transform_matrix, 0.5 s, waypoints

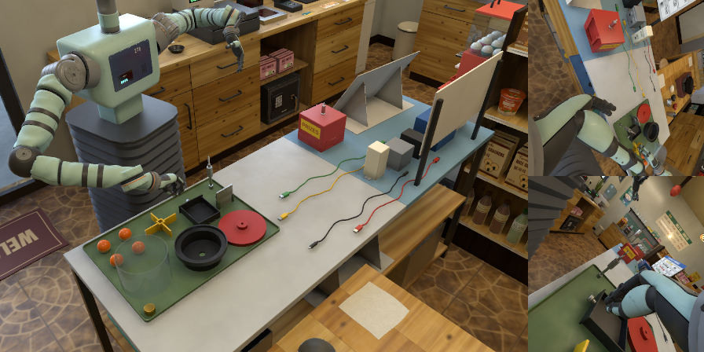R 389 -191 98, 8 24 -97, 25 94 25, 0, tips 12 36 104, 20 43 106, 5 52 105. L 299 300 374, 36 -93 -8, -39 -23 89, 81, tips 13 10 103, 18 -89 104, 3 -90 105. Base. Camera 1231 -1006 1063, -41 67 -62, 85 52 1
right matrix: -0.966 0.246 0.077 0.389 0.257 0.936 0.240 -0.191 -0.013 0.251 -0.968 0.098; gripper: 0.000; thumb: 0.012 0.036 0.104; index: 0.020 0.043 0.106; middle: 0.005 0.052 0.105
left matrix: 0.850 -0.386 0.359 0.299 0.289 -0.229 -0.930 0.300 0.441 0.894 -0.083 0.374; gripper: 0.081; thumb: 0.013 0.010 0.103; index: 0.018 -0.089 0.104; middle: 0.003 -0.090 0.105
base: 0.000 0.000 0.000

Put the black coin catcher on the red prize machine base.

right matrix: -0.965 0.252 0.067 0.427 0.261 0.937 0.232 -0.197 -0.005 0.242 -0.970 0.086; gripper: 0.019; thumb: 0.013 0.023 0.104; index: 0.020 0.055 0.106; middle: 0.005 0.055 0.105
left matrix: 0.849 -0.387 0.359 0.300 0.289 -0.229 -0.930 0.300 0.442 0.893 -0.083 0.373; middle: 0.003 -0.089 0.105
